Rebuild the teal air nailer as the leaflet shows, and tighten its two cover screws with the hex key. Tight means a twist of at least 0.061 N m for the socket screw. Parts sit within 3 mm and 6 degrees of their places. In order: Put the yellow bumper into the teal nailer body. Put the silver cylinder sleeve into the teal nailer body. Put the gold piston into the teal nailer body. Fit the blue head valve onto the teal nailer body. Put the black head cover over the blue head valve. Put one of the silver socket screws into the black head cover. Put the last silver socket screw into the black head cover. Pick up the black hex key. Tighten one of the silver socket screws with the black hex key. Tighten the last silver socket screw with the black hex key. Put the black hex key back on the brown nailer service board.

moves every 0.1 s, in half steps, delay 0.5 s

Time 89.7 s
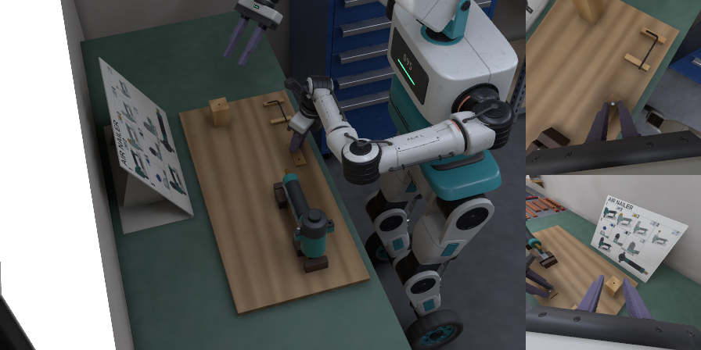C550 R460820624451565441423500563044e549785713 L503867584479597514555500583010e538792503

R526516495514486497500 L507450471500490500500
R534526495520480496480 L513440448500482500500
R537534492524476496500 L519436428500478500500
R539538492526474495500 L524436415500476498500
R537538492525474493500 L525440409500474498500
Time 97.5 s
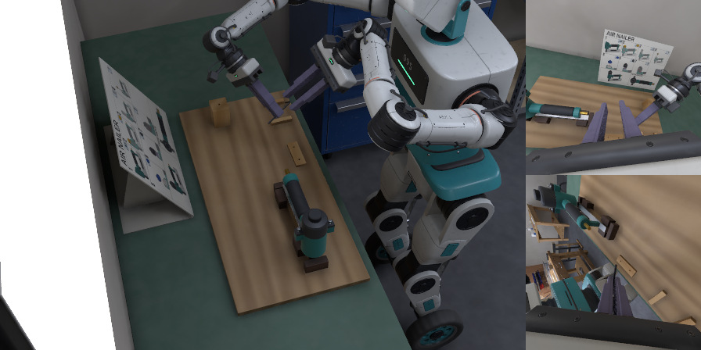C550 R492837586562567460462571560003e504787666 L498801562430571492459469586028e551752492

R485460449499544466500
R483460451499542466500
R485462453499540468500
R488472465499532474500
R492480477500522484500e505494514
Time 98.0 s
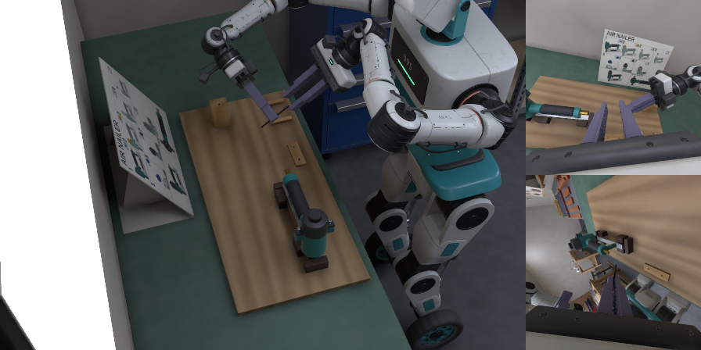C550 R489827571559547434514575565004e505790666 L498801562430571492459469586028e551752492

R495492488501512492500e503492508
Re500496502
R500500500
hold
hold
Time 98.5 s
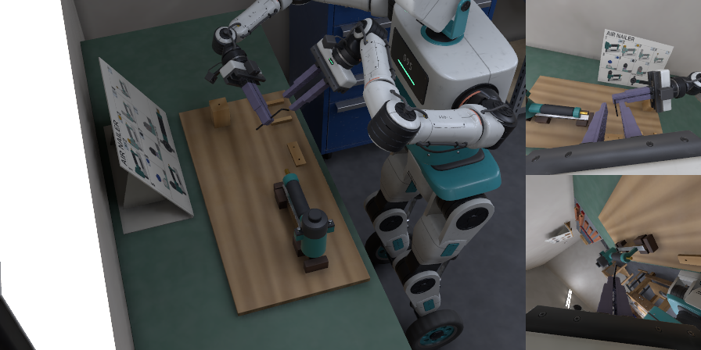C550 R485817560543532416555565553003e507791671 L498801562430571492459469586028e551752492

L492508499
L480520498
L470530497
L463536496
L468532497
L476526498
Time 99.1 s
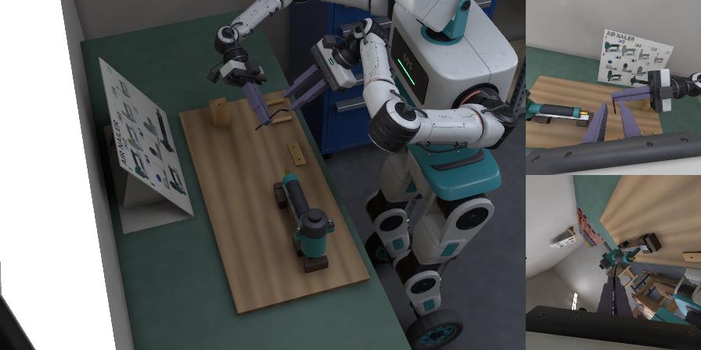C550 R485816559541531414558563551004e507790672 L498801562430571492459469586028e551752492

L484518498
L488510499
L494506499
L498502500
hold
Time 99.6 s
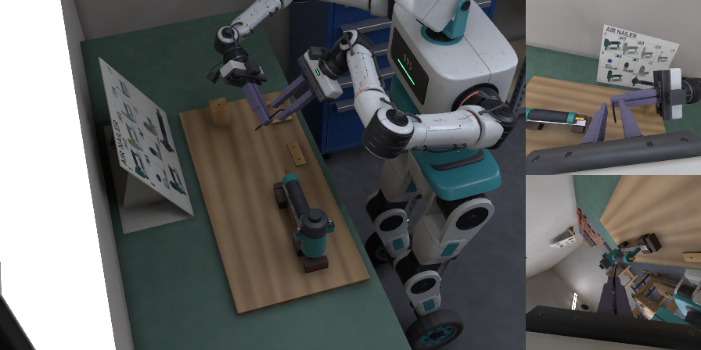C550 R485816559541531414558563551004e507790672 L490810561430571492459469586028e548757492

L500498500500500500472
hold
hold
hold
hold
hold
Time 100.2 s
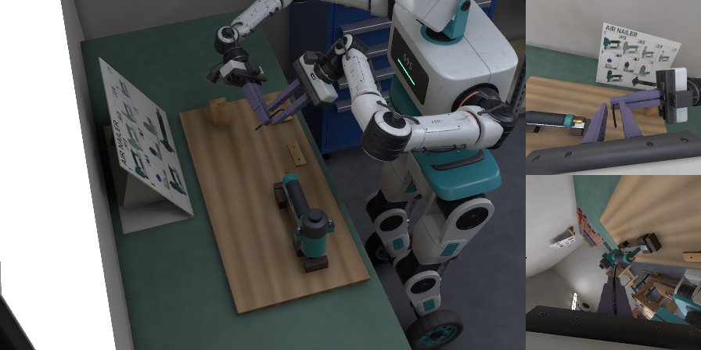C550 R485816559541531414558563551004e507790672 L488812561430571492459469586028e547759492

hold
hold
R500500500500500500523
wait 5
R497498506 L502500496504496500500
R492494517 L507498487514486499500
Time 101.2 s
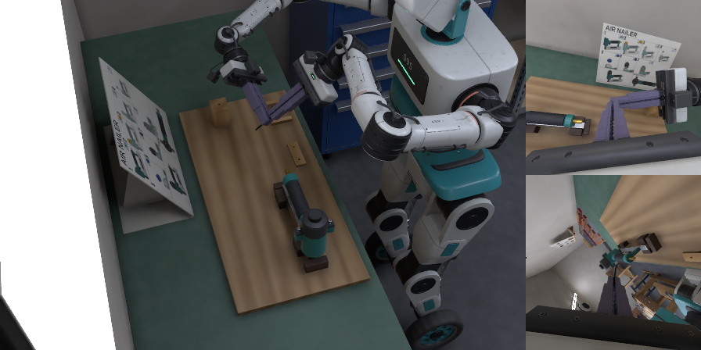C550 R485816559541531414558563551004e507790672 L488812561430571492459469586003e547759492

R485488532 L512494475526474495500
R478484544 L516492462537460492500
R477482547 L518490454545448491500e522508458
R484486538 L517488448547444491500e524510459
R490492523 L515484446547442489500e524514459
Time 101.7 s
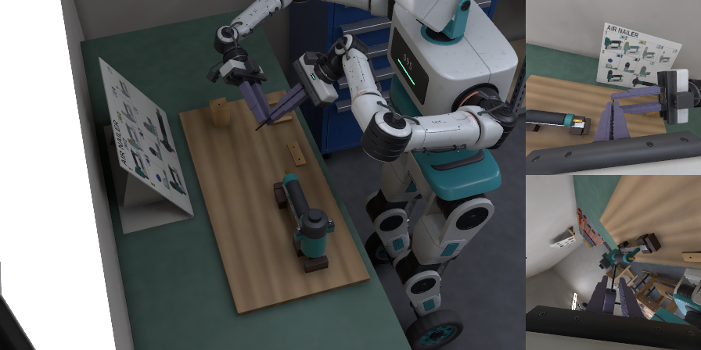C550 R484816560541531414558563551027e507790672 L488812560430571492457467584003e547759492

L513486446547440489500e523514466
L513486446543438490500
L513486446541436490500
L511484447541436490500
L511486447539436488500
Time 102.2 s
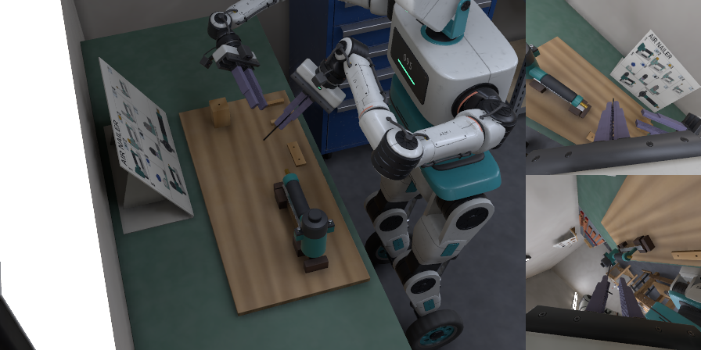C550 R479812570541531414558564551027e509789676 L493809548439579493426446541003e552762482

L511486447537434488500
L509486447535432488500
L509488447533432489500e522496482
L509488445531432489500
L509488445527430487500
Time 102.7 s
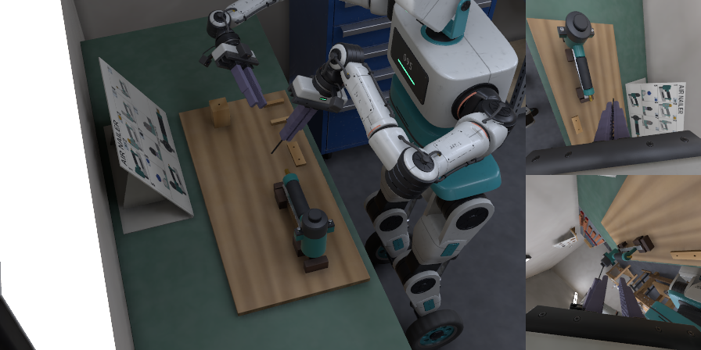C550 R479812571541531414558564551027e509789677 L496805534451587495418452470003e559766472

L509490445525430487500
L509492445525428487500
L509492445523428488500e521488488
L507494445521428488500e523476492
L506498443519426488500e519484492
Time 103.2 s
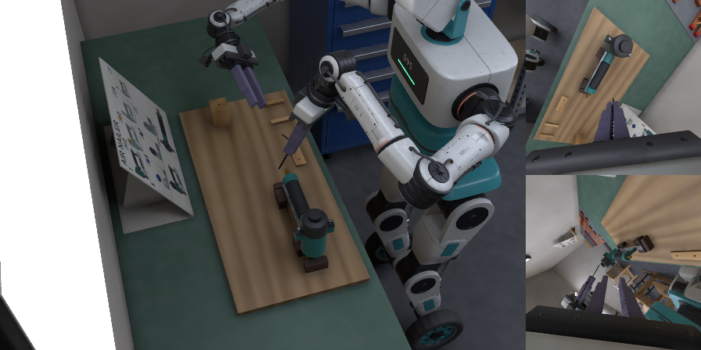C550 R479812571541531414558563551027e509789676 L498801519464593497453479414003e565766466

L506502443517426488500e510494495
L506508443513426487500e514484497
L507516447511426487500e514486497
L505524451511426487500e508500495
L506534459509428487500e500510496
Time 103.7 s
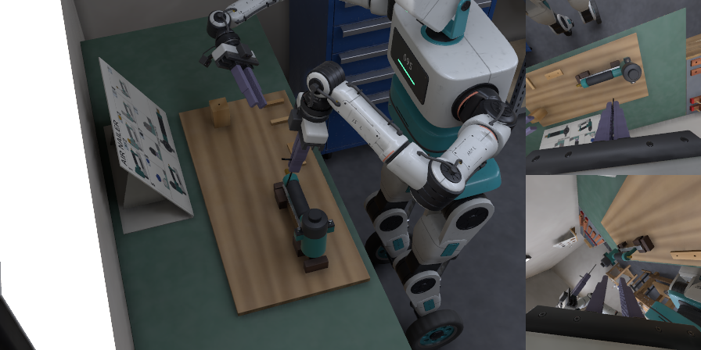C550 R479812571541531414558563551027e509789676 L501799504478597498518502402003e570764464

L505544471505428487500e496512498
L504542483503438490500
L503530494501456492500
L502518498502476496500
L500508500500490498500
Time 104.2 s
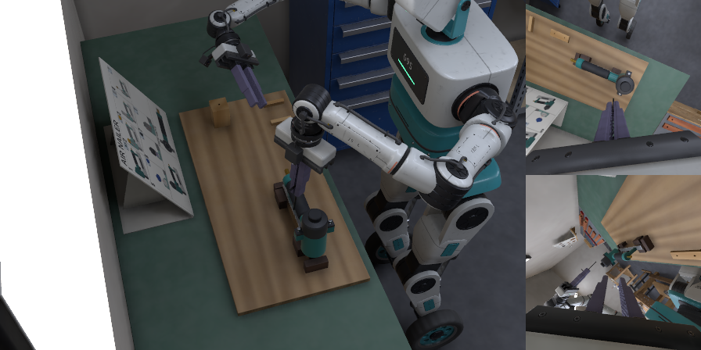C550 R479812571541531414558564551027e509788676 L502803490491600500578506438003e573762462

hold
L500500500500500500500
hold
L500504500502500500504
L500510500502498500500
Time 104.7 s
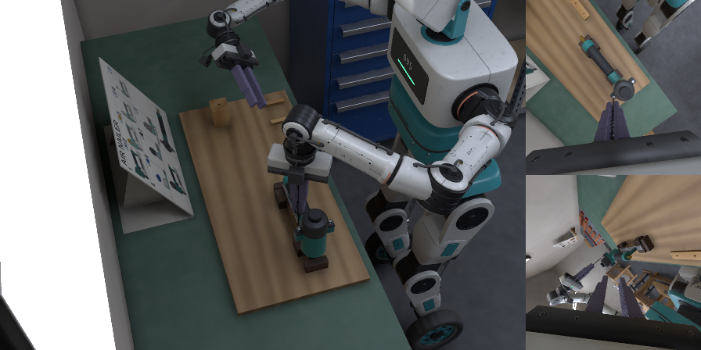C550 R479812571541531414558563551027e509789676 L503812486499600500597500476003e572765462

L502514500
L502514500
L500512500
L500510500
L500506500500524500500
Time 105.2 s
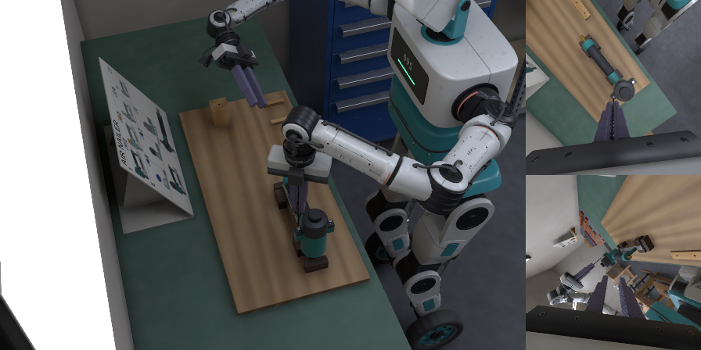C550 R479812571541531414558563551027e509789676 L503813486500600501597500477003e572765462

L500502500500568500500
L500500500500598500500e500502500
L500500500500606500500
L500500500500606500500
L500500500500606500500
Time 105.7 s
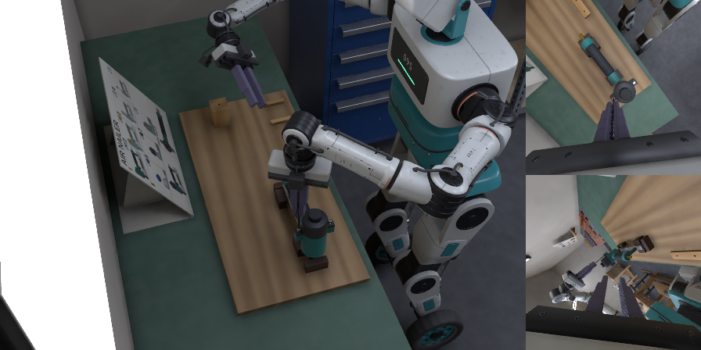C550 R479812571541531414558563551027e509789676 L503816486500600501597500475004e572767461

L500500500500606500500e500502500
L500500500500606500500
L500500500500606500500
L500500500500608500500
L500500500500608500500e500500500
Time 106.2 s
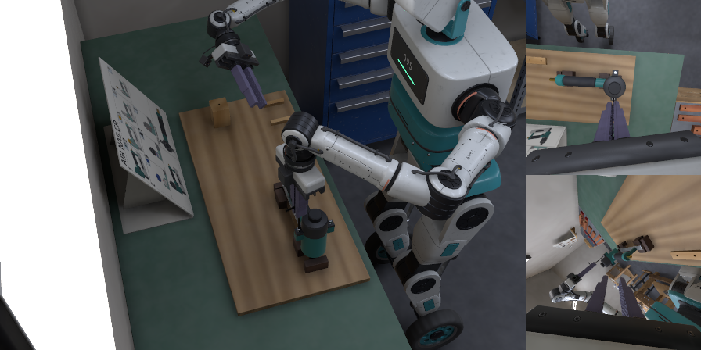C550 R479812571541531414558563551027e509789676 L503816486500600501540501408004e571768461

L500500500500606500500
L500500500500606500500
L500500500500606500500e502496500
L500500498500606500500e506486499
L500500498500608500500
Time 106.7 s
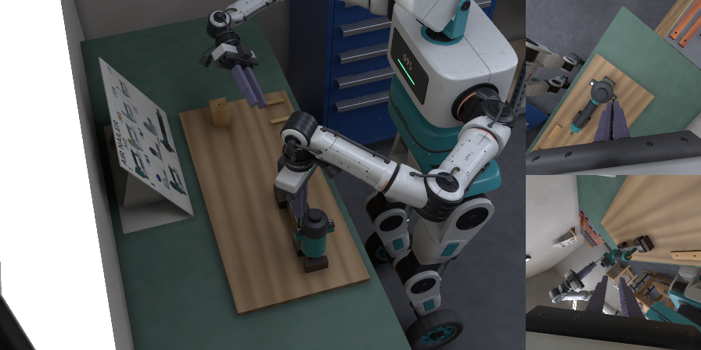C550 R479812571541531414558563551027e509789676 L503816486501600500443500418004e571770461

L500500500500608500500e500500500
R500500500 L500500500500606500500
L500502500500606500500
L500502500500606500500e498502500
L500502500500606500500
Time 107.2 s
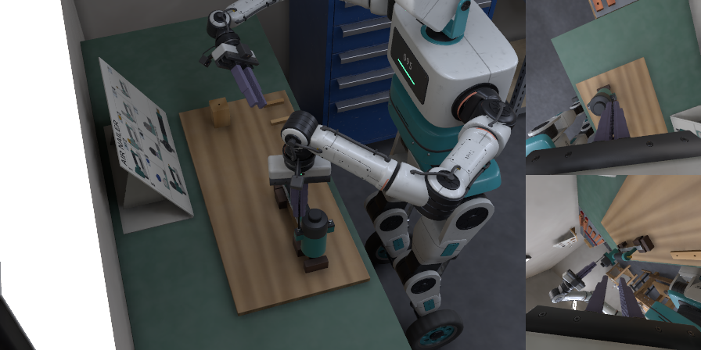C550 R479812571541531414558563551027e509788676 L503816486500600500400500504004e571769461

L500502500500606500500
L500498500500576500500
L500490500500518500500
L500488500500472500500
L500488500500452500500e502488502
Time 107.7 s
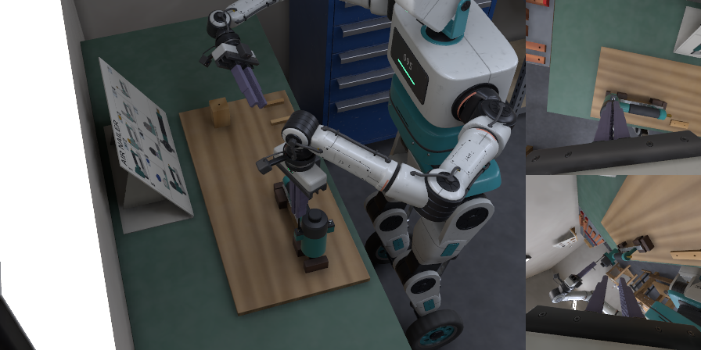C550 R479812571541531414558563551027e509789677 L503816486500600499450500586004e571770461

L500496500500434500500e502488502
L500498498500410500500
L500500500500396500500
L500498500500390500500
L500498500500390500500e500490502
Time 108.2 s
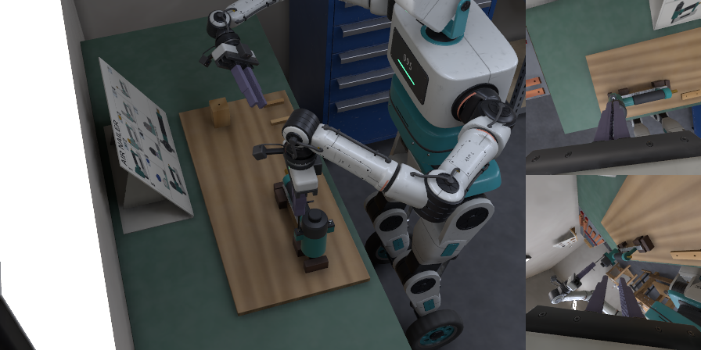C550 R479812571541531414558563551027e509789677 L503814486499600500475500597004e571770461

L502498500500390500500
L502498500500390500500
L502500500500390498500e500492502
L500500500500388498500
L500498500500388500500
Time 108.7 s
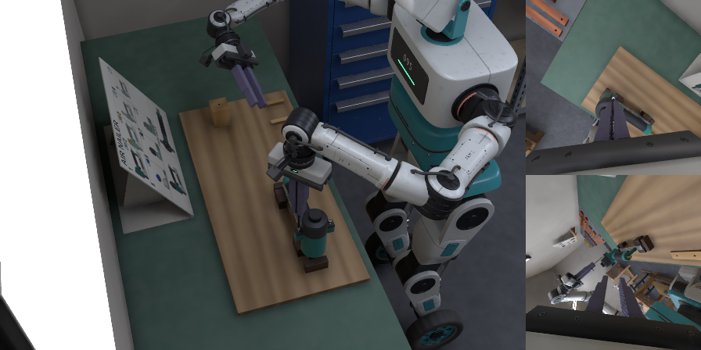C550 R479812571541531414558563551027e509789677 L503814486500600499409500541004e571769462

L500498502500390500500e502492502
L500498502500390500500
L500496500500388500500
L500498500500388500500e506490499
L500498500500390500500
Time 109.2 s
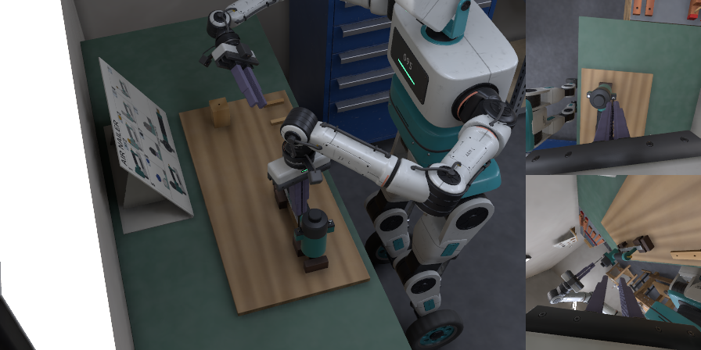C550 R479812571541531414558563551027e509788677 L503814486501600499419501441004e571767462

L500498502500390500500
L500500502500388500500
L500498500500388500500e506486501
L500498500500390500500
L498496500500390502500
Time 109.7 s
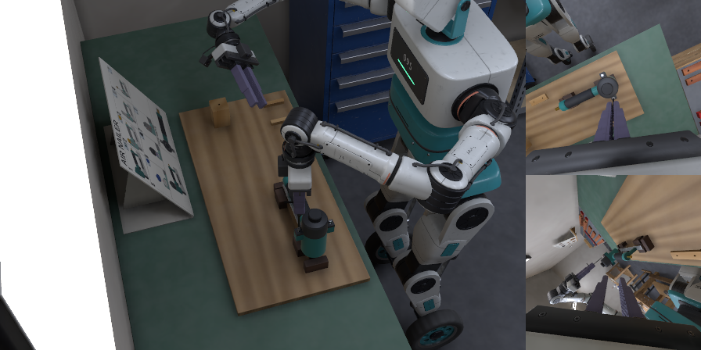C550 R479812571541531414558563551027e509788677 L504813486501600500510500401004e572765462

L498498500500390502500
L500498500502388500500e504488502
L500498500502388500500
L498498500500390500500
L500500500500414500500
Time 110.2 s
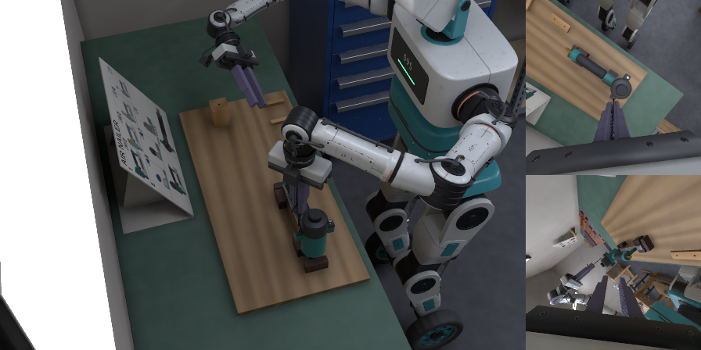C550 R479812571541531414558563551027e509789677 L504813486500600501591500459004e573762462

L500500500500458500500
hold
hold
L500512500498494500500
L500522500498490498500
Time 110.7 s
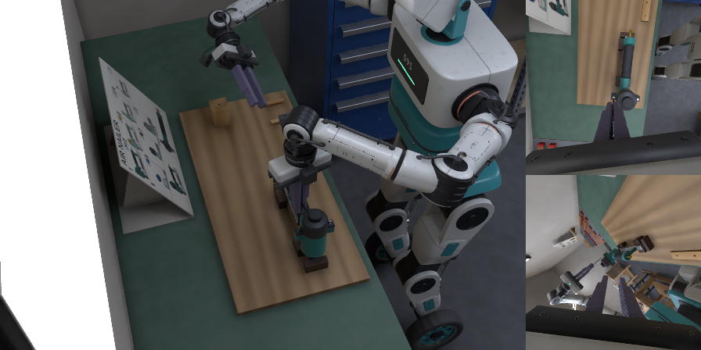C550 R479812571541531414558563551027e509789677 L503812486499600501582500557004e574760463

L500520500
L498512500500506500500
L500506500500544502500e502500498
L500502500500586500500
L500500500500606500500
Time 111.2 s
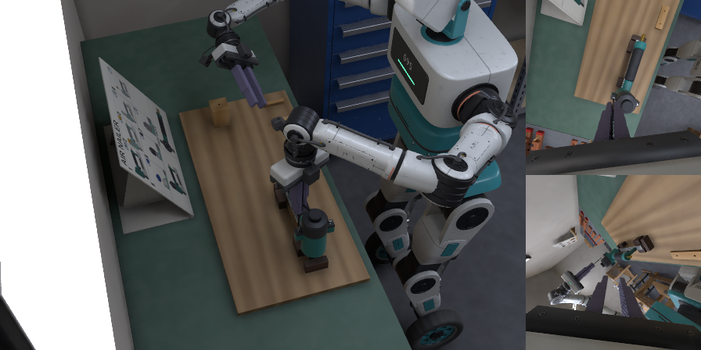C550 R479812571541531414558563551027e509789677 L503814486499600500574501567004e574760463

L500500500500608500500e500508498
L500500500500608500500
L500500500500610500500
L500500500500610500500e500506498
L500500500500610500500
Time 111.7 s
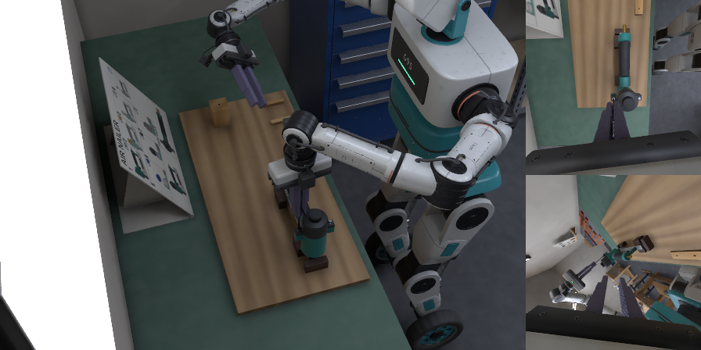C550 R479812571541531414558564551027e509788677 L503816486500600500595500531004e573761462

L500500500500610500500
L500502500500610500500e498506498
L500502500500610500500
L500502500500610500500
L500502500500610500500
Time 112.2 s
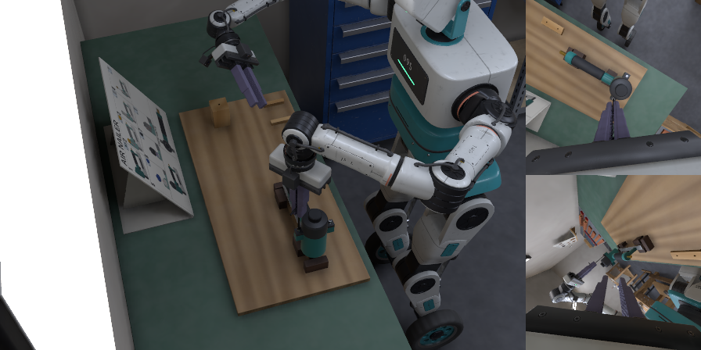C550 R479812571541531414558563551027e509789677 L503816486500600500576500434004e573764462

L500502500502610500500e498504500
L500502500502610500500
L498502500500612500500
L498502500500612500500e498504500
L500502500500610500500
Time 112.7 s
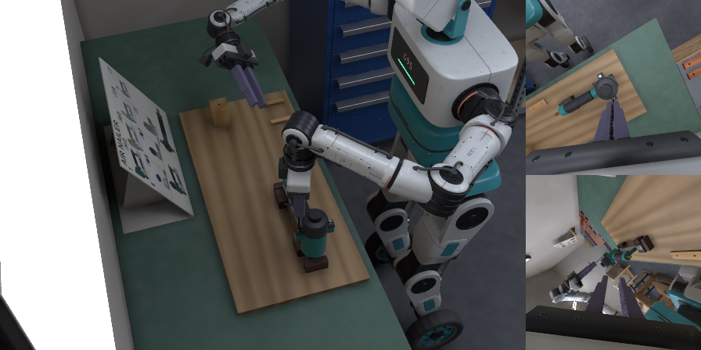C550 R479812571541531414558563551027e509788677 L504816486500600500482500402004e572766461

L500502500500610500500
L500502500500610500500
L498502500502610500500e498504500
L498502500502610500500
L500502500500610500500
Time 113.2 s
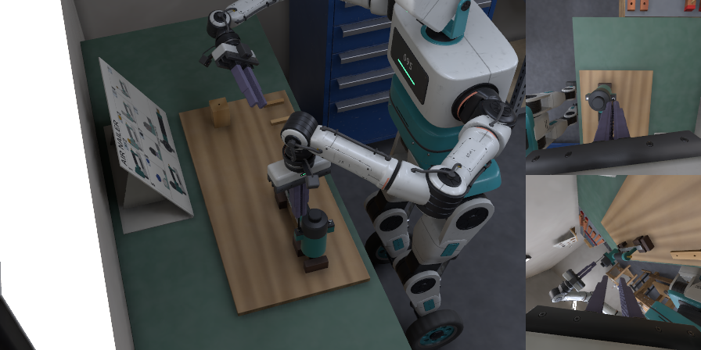C550 R479812571541531414558563551027e509788677 L503816486501600500406501466004e571768461

L500502502500610500500e498504500
L500502500500610500500
L500500500500600500500
L500494500500548500500
L500488500500492500500
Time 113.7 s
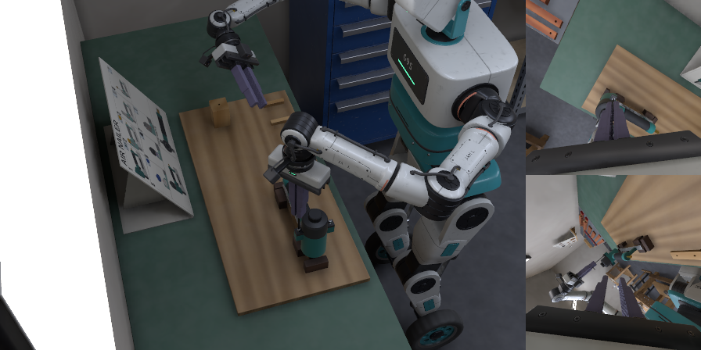C550 R479812571541531414558563551027e509789677 L503816486500600500423500564004e571769461

L500488500500460500500e502488502
L500492500500444500500e502488502
L500498498500422500500e504492500
L500500498500402500500
L500498500500392500500
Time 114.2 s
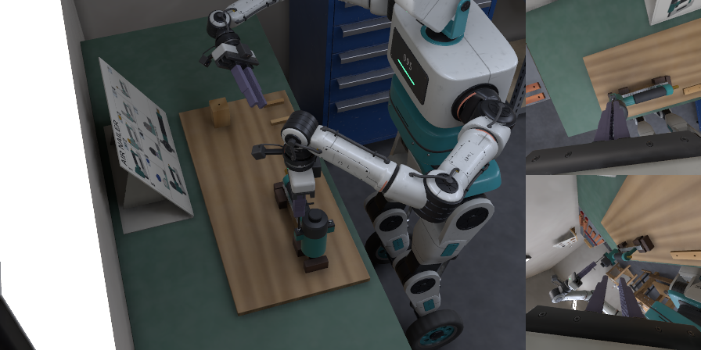C550 R479812571541531414558563551027e509789677 L503816486500600500485500599004e570771461

L500498500500390500500
L500498500500390500500e502490502
L502498500500388500500
L502498500500388500500
L502498500500390500500
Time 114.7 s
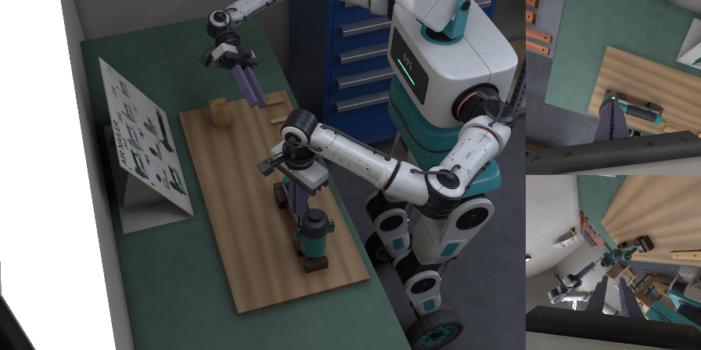C550 R479812571541531414558563551027e509788677 L503814486500600500424500565004e571768462

L500498500500390498500e502490502
L500498502500388498500
L500498502500388500500
L500500500500390500500e506492499
L500498500500390500500
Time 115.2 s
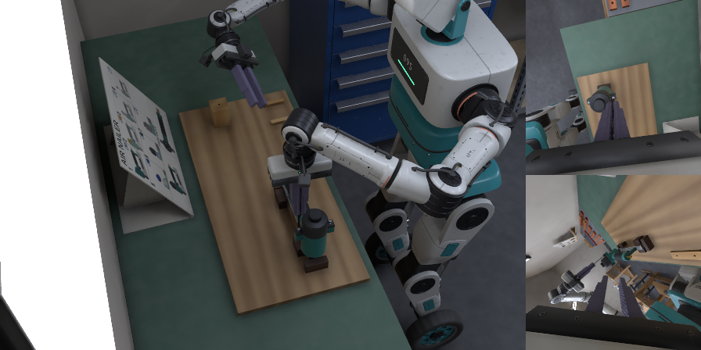C550 R479812571541531414558563551027e509789677 L503814486500600500406500467004e571767462

L500498502500390500500
L500500502500388500500e506492499
L500498500500388500500
L500496500500390500500
L500498500500390500500e504488502
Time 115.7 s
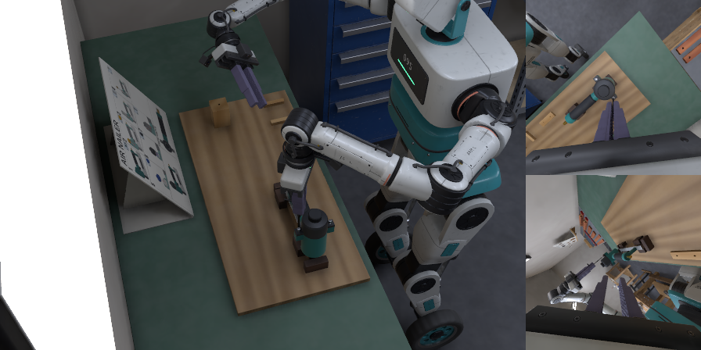C550 R479812571541531414558563551027e509789677 L503813486500600500481500402004e572765462

L498500500500388500500
L498498500500388502500
L500498500500390502500e504490502
L500498500500390500500
L498498500502390500500
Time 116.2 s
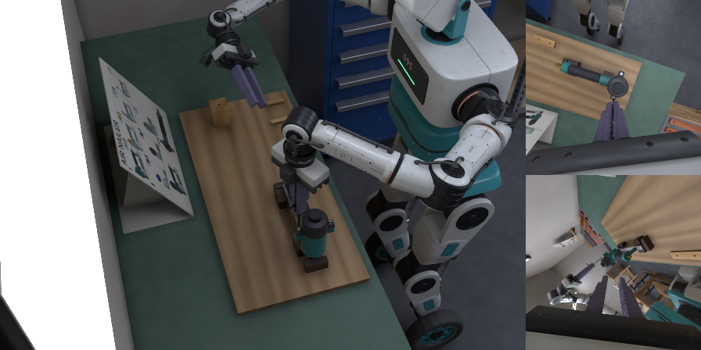C550 R479812571541531414558563551027e509788677 L503813486500600500576500435004e572763462

L500498500500396500500e500486504
L500500500500434500500
hold
L500500500
L500500500500500500500
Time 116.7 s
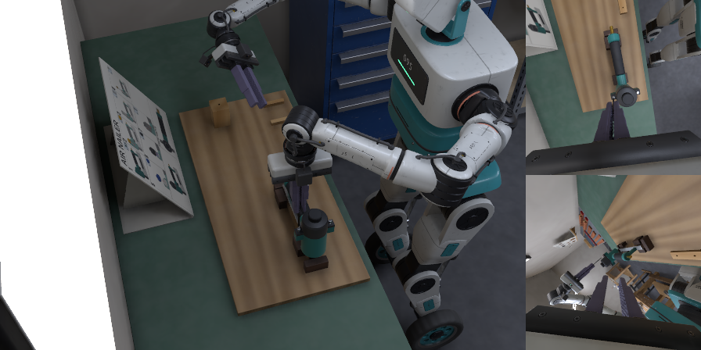C550 R479812571541531414558563551027e509789677 L503812486500600500594500533004e573760463

hold
hold
L500510500500492500500
L500518500500484500500
L500520500500488500500
L500514500500502500500
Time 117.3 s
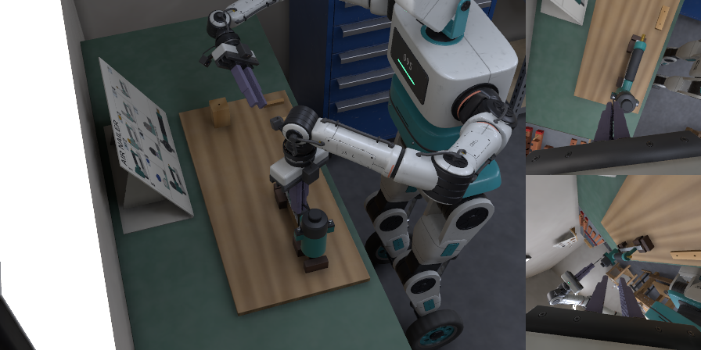C550 R479812571541531414558563551027e509788677 L503812486500600500574500567004e574758463

L500506500500544500500
L500504500500586500500
L500500500500602500500e500508498
L500500500500604500500
L500500500500604500500
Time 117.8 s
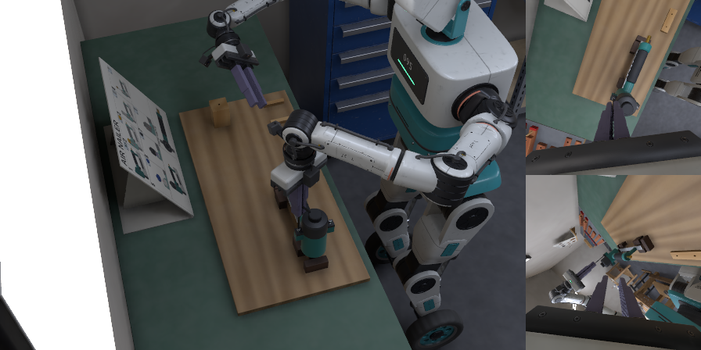C550 R479812571541531414558563551027e509788677 L503816486500600500569500572004e574760463

L500500500500602500500e500504498
L500500500500602500500
L500500500500602500500
L500502500502602500500
L500502500502602500500e500506498
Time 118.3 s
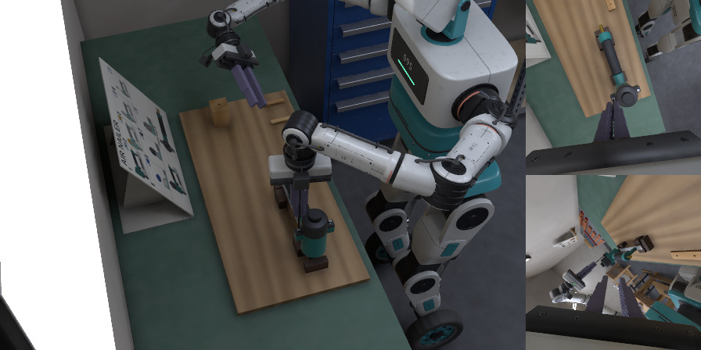C550 R479812571541531414558563551027e509789677 L503816486500600500600500499004e573762462

L500502500500604500500
L500502500500604500500
L500502500500602500500
L500502500500602500500e498502500
L500502500500602500500
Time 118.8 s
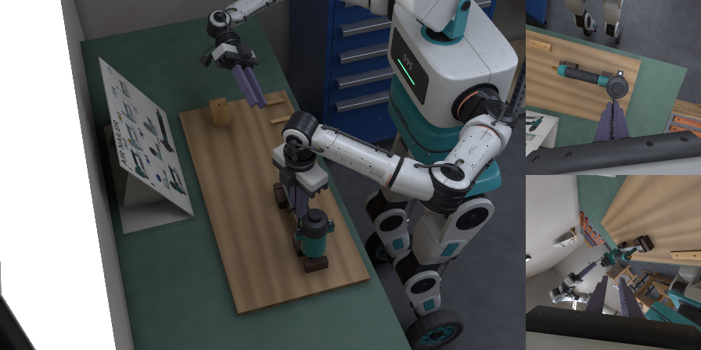C550 R479812571541531414558563551027e509789677 L503816486500600500556500417004e573765462

L500502500502602500500
L500502500502604500500
L500502500500604500500e498504500
L500502500500602500500
L500502500500602500500
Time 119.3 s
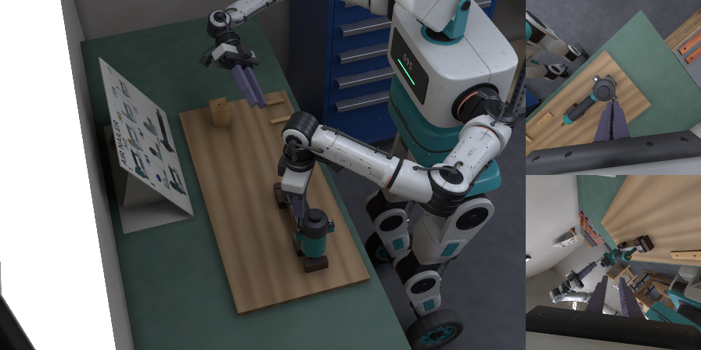C550 R479812571541531414558563551027e509788677 L504816486500600500463500407004e572766461

L498502500500602500500e498504500
L498502500500602500500
L500502500500604500500
L500502500500604500500e496504500
L500502500502602500500
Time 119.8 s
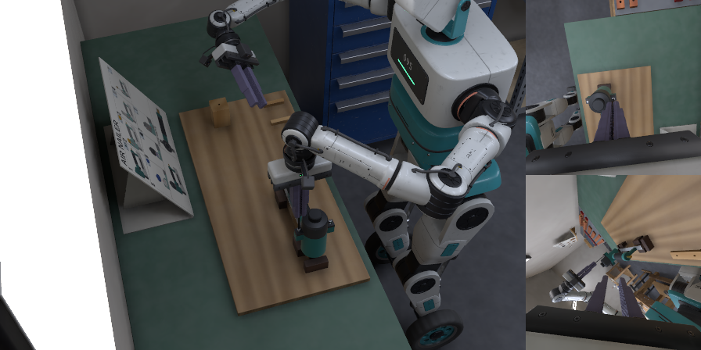C550 R479812571541531414558563551027e509789677 L503816486500600500403500478004e572768461

L500502500502602498500
L500502500500602500500e498502500
L500500500500594500500
L500494500500544500500
L500488500500490500500
